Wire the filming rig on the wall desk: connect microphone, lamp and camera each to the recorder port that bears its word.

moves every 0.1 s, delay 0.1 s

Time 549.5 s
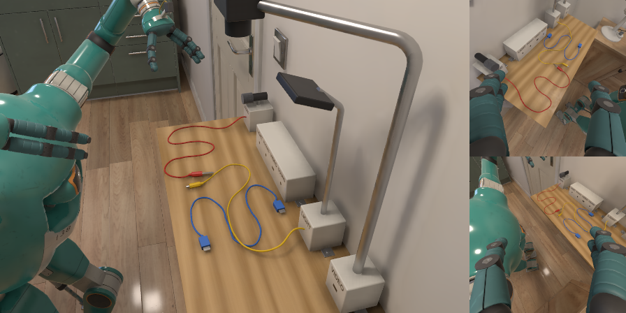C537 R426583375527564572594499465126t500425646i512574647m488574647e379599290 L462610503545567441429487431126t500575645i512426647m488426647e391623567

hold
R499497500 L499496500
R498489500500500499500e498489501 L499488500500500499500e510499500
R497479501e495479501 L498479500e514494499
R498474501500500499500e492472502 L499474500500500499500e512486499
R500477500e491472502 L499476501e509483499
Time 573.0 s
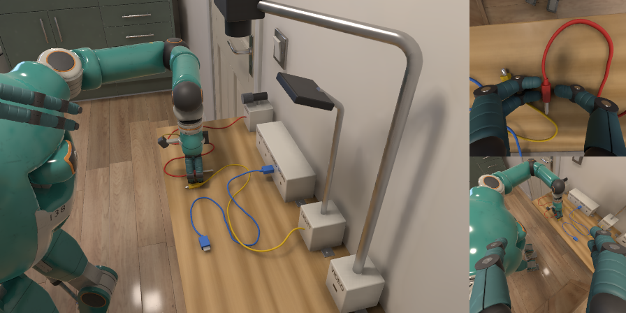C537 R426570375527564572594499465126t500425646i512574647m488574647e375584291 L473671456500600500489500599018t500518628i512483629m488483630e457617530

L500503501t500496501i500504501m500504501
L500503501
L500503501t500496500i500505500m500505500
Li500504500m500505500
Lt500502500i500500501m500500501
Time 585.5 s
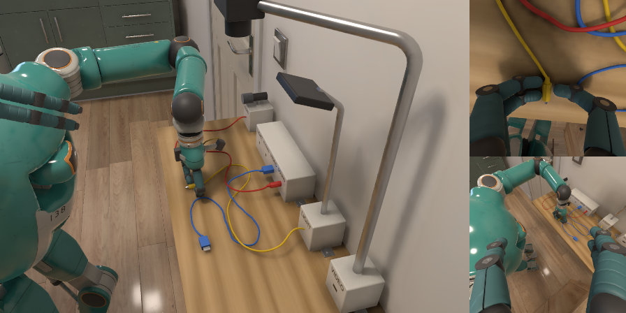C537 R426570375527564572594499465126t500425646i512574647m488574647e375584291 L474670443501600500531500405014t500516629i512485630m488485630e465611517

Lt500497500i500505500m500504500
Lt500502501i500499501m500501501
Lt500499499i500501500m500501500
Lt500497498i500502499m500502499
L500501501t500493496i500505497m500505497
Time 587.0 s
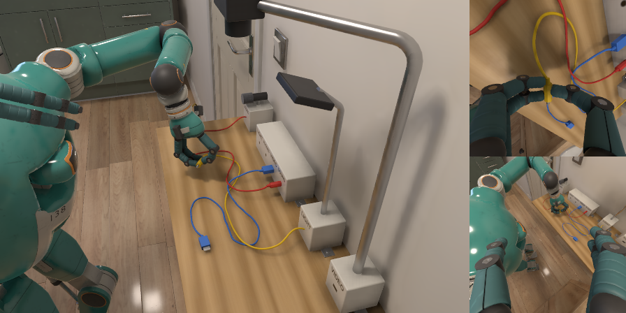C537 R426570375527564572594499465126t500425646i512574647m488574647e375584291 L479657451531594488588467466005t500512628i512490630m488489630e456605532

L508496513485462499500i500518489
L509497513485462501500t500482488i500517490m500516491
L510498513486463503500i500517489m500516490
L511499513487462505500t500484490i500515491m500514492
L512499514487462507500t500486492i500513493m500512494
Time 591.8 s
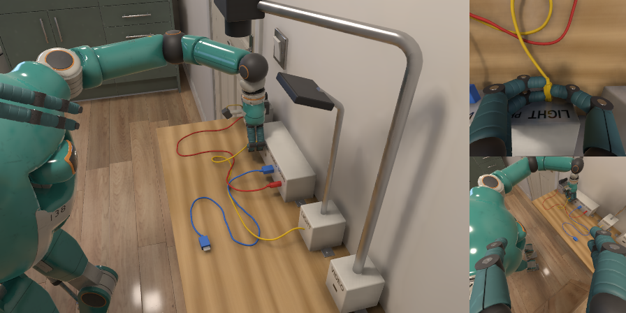C537 R426570375527564572594499465126t500425646i512574647m488574647e375584291 L512663478500600500486500599004t500512628i512490631m488490630e458611530

hold
Lt500481486i500517489m500516490
Lt500484489i500515491m500514492
Lt500486491i500513492m500512493
Lt500492494i500507495m500506496
Lt500504500i500496498m500495499
Lt500512502i500488500m500488501
Lt500513502i500486500m500487500
L501500500t500511502i500488501m500489501
Lt500504500i500495500m500495500
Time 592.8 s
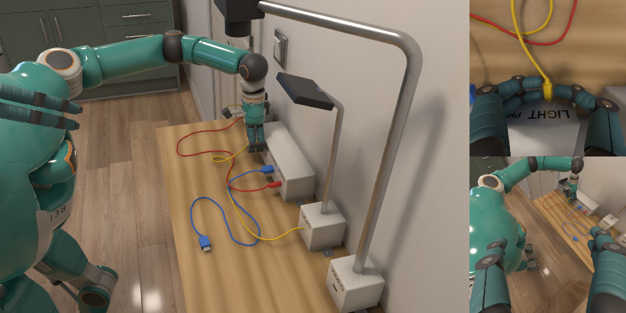C537 R426570375527564572594499465126t500425646i512574647m488574647e375584291 L512663478500600500486500599026t500523630i512479630m488479630e458611530

hold
hold
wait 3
L498498500
L491491498
L483482495
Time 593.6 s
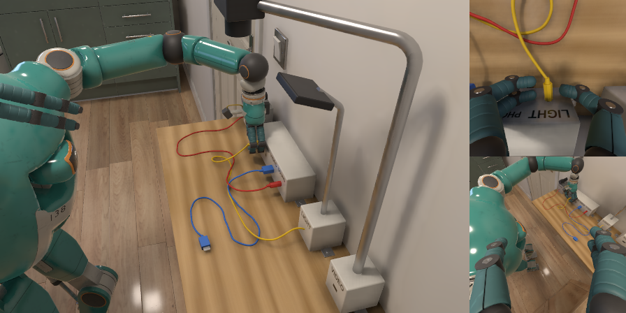C537 R426570375527564572594499465126t500425646i512574647m488574647e375584291 L512663478500600500486500599031t500525630i512476630m488476630e457610530

L476474492499502499500e493484510
L471470490499505497500
L468470487499511493500
L467474484498516488500
L470483482499521484500
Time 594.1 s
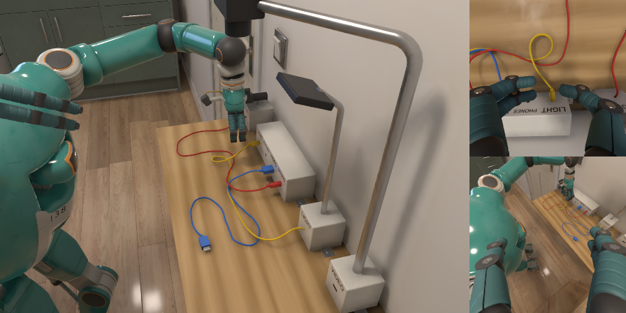C537 R426570375527564572594499465126t500425646i512574647m488574647e375584291 L499650473506600498495502600031t500525630i512476630m488476630e454604535

L474489482500524482500
L480495482501523482500
L485499483502520484500
L489501486503516488500
L492502490502511491500
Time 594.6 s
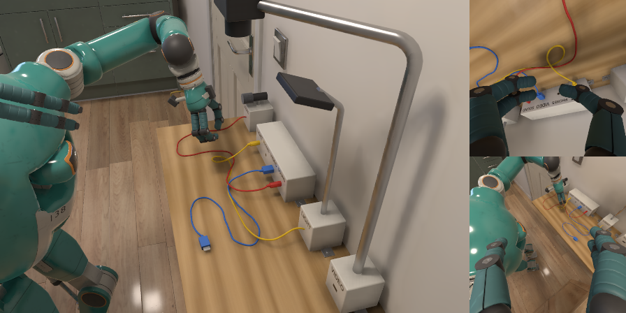C537 R426570375527564572594499465126t500425646i512574647m488574647e375584291 L487644464535593490534497594031t500525630i512476630m488476630e448601541

L496502494501505495500
L499500498
hold
L500500500
hold
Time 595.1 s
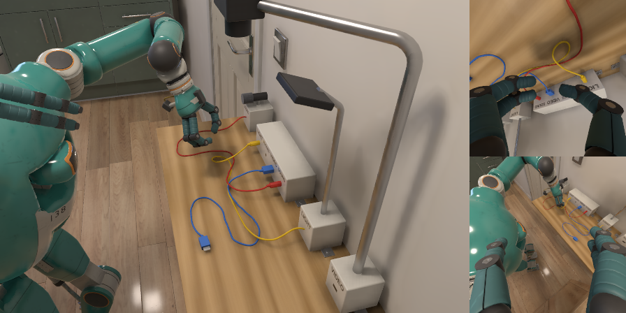C537 R426570375527564572594499465126t500425646i512574647m488574647e375584291 L485644461542590489543491590031t500525630i512476630m488476630e448601541

B502497497
B505491493
B509484488
B512478483
B514473479
B516469477
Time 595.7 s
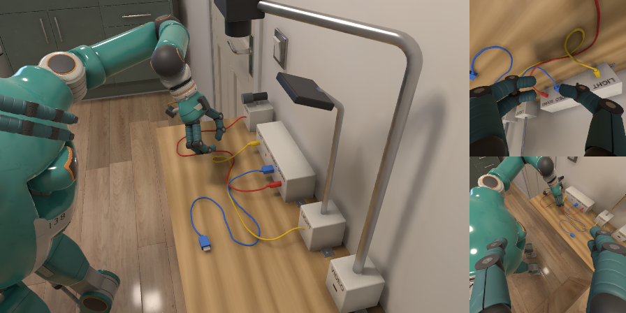C537 R427570364530564571592499461126t500425646i512574647m488574647e372584281 L489644448542590487546492588031t500525630i512476630m488476630e458601527

B518466475
B519465473
B518465473
B517466474
B516469477
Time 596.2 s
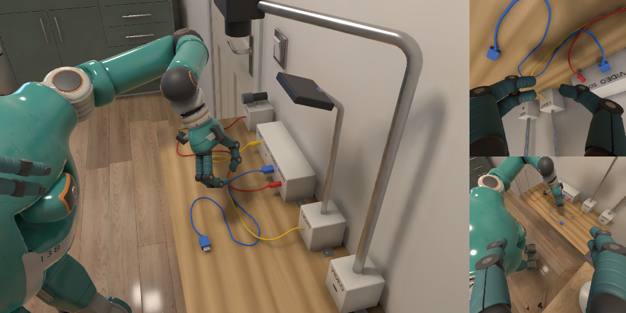C537 R427570341536564568588499453126t500425646i512574647m488574647e366584265 L497645419540590483554491584031t500525630i512476630m488476630e471601503

B515473480
B512479483
B509484487
B505490492
hold
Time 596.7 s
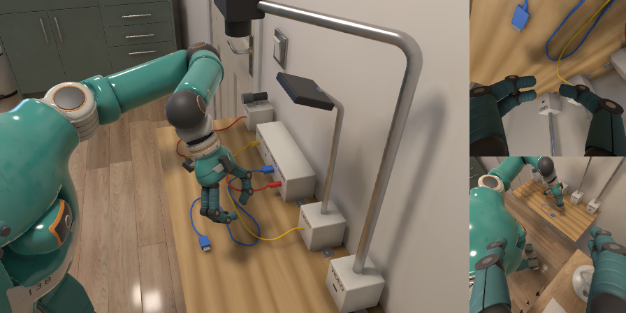C537 R426570322541564565585499447126t500425646i512574647m488574647e359584250 L501644394539590481560491580031t500525630i512476630m488476630e481601481

hold
hold
hold
hold
hold
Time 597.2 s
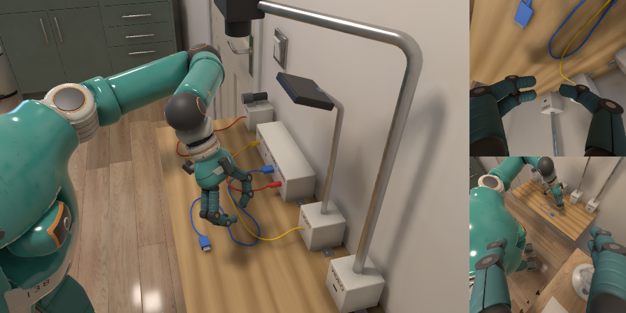C537 R426570321542564565585499447126t500425646i512574647m488574647e358584250 L501644394539590480560492580031t500525630i512476630m488476630e481601479

hold
L498501501501501500500
L490504502504505503500
L481507502508511506500
L473512503512519510500
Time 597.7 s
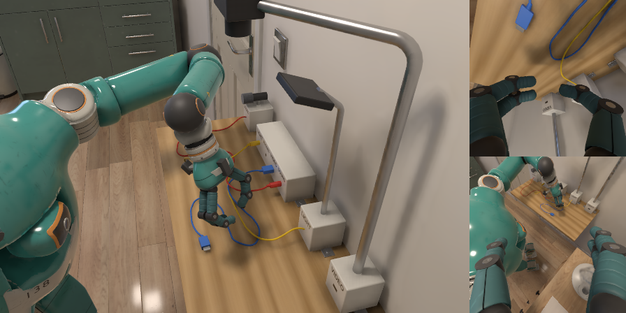C537 R426570321542564565585499447126t500425646i512574647m488574647e358584249 L498646394535592482564490576031t500525630i512476630m488476630e482601478

L469518505515525513500
L471522504515528515500
L475523503514529516500
L482521502510522513500
L490516502506513509500
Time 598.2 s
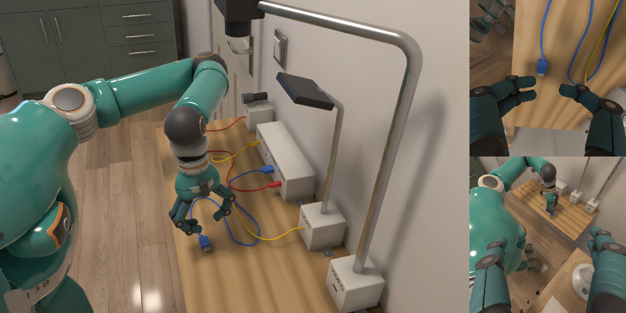C537 R426570321542564565585499447126t500425646i512574647m488574647e358584249 L483655396509600495592494539031t500525630i512476630m488476630e485605473

L496509501503506504500
hold
hold
hold
L502506502499499500500
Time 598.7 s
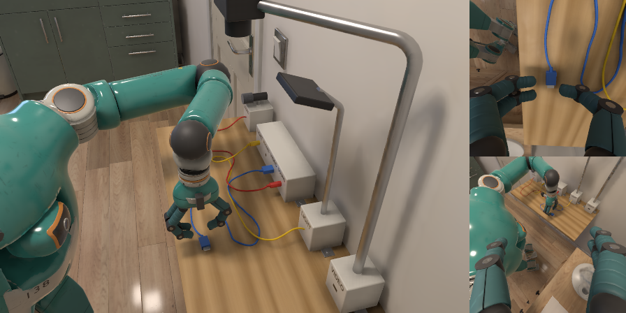C537 R426570321542564565585499447126t500425646i512574647m488574647e358584249 L480659397500600501596500527031t500525630i512476630m488476630e486608471

L504514503499498500500
L504523503500497500500
L503527502
L501521501
L500513500
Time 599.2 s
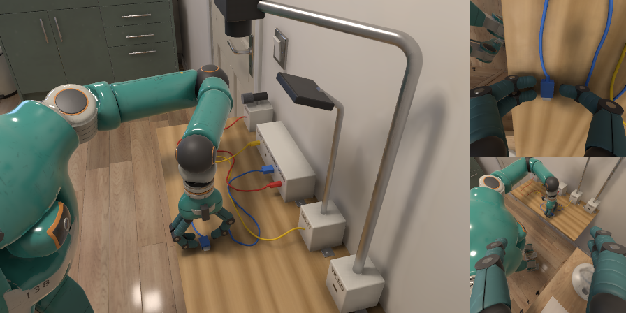C537 R426570321542564565585499447126t500425646i512574647m488574647e358584249 L482669398500600500595500530031t500525630i512476630m488476630e486612473

L500505500
Li500500501m500500501
L500504500500500501500
hold
Lt500496500i500503501m500503501
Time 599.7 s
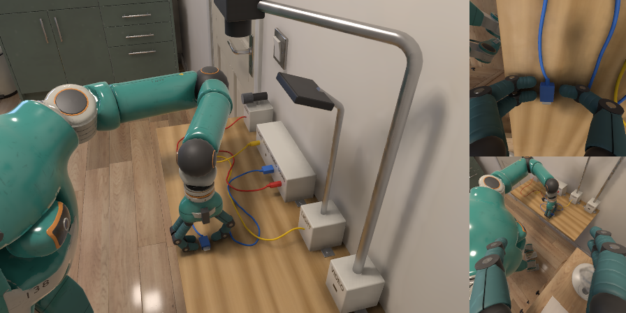C537 R425570321542564565585499447126t500425646i512574647m488574647e358584249 L482670398500600500595500530031t500525629i512477630m488477630e485614473

L500503500t500495501i500504501m500504501
L500502500m500504501
Li500504501m500504501
Lt500498501i500504501m500504501
Lt500498500i500504500m500505500
